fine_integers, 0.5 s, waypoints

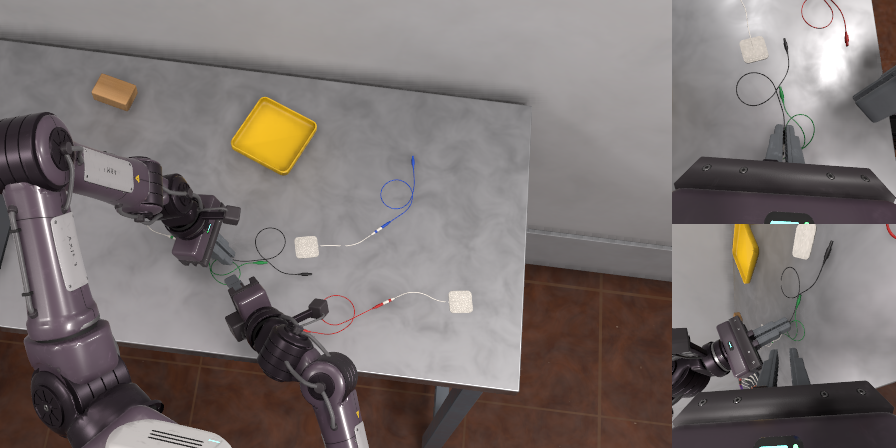R 361 291 78, 16 78 -60, -13 -59 -80, 15. L 399 365 16, 23 -35 -91, -83 -55 0, 3. Camera 62 -177 1634, 29 26 -92, 74 -67 4
36115,29132,7755,-22028,2324,-1119,1545,39907,36529,1640,25378,-13650,5585,347

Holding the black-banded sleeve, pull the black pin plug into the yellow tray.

36093,29150,7662,-22036,2326,-1121,1545,40428,37410,3240,24875,-10745,5370,30
